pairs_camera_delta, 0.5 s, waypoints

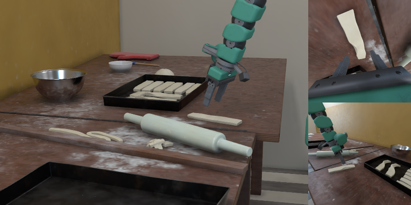R 191 -8 1683, -27 85 44, -61 20 -77, 63. Camera 474, -1 -97 -24

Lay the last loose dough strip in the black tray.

position x=-16 y=+51 z=+28 rotation rx=-0.6 ry=-4.4 rz=-1.5 grip=-5
